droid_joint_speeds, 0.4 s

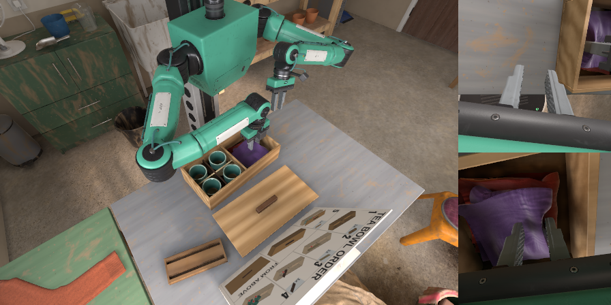R joints 82 49 -87 132 -96 91 89, 418 -174 55, 0 1 -100, 11 99 1, 27. L joints 76 23 -69 131 75 -96 92, 402 -16 142, 17 -29 -94, -21 -94 25, 28. Torso joints 498. Base. Camera 772 -667 800, -43 42 -80, 73 69 -3

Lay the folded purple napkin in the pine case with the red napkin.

[0.23, 0.00, 0.16, 0.01, 0.33, 0.17, 0.02, 0.64, -0.01, 0.00, -0.01, 0.00, -0.01, 0.00, 0.00, 0.75, 0.004, 0.000, 0.000, 0.000]
